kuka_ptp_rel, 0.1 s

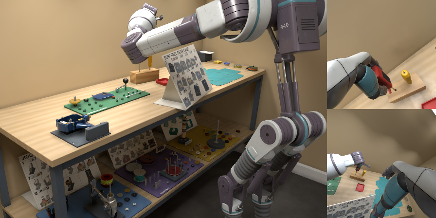R joints 119 21 -63 112 70 -114 81, 598 68 567, 0 0 -100, 100 0 0, 119, tips 21 -14 152, 30 130 154, 6 130 155. L joints 79 36 -46 86 34 -85 48, 887 268 226, -1 -1 -100, -96 -29 1, 36, tips 21 -29 153, 29 -84 154, 5 -86 154. Torso joints 501. Base. Camera -923 989 584, 83 -42 -37, -44 -90 3

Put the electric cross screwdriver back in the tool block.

R: PTP_REL {A1 0.06, A2 -0.02, A3 0.03, A4 -0.01, A5 0.02, A6 -0.03, A7 0.00}
L: PTP_REL {A1 -0.40, A2 0.16, A3 -0.74, A4 -0.33, A5 -0.13, A6 1.14, A7 0.47}
L: GRIP(21.0)
L: SET_thumb({thumb_x 1.2, thumb_y 0.0, thumb_z -0.1})
